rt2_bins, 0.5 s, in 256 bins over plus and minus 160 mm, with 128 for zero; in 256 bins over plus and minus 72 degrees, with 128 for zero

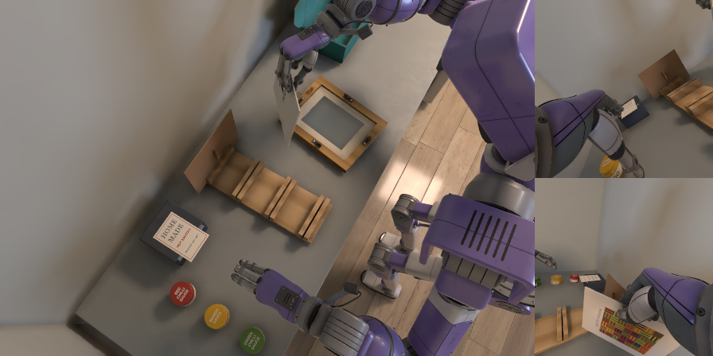R 559 8 1049, -8 49 -87, 71 63 30, 0, tips 15 42 124, 21 54 125, 7 52 126, -10 34 65. L 398 412 954, 42 0 -91, -91 0 -42, 96, tips 15 12 123, 21 -106 124, 4 -106 125, -13 -107 122. Base. Camera 336 469 1806, 19 -29 -94, -86 -51 -2

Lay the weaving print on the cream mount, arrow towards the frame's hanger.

0 59 73 102 142 109 149 255 128 128 128 128 128 128 128 128 128 128 128 128 128 128 128 128 128 128 0 128 128 128 128 128 128 128 128 128 128 128 128 128 128 128
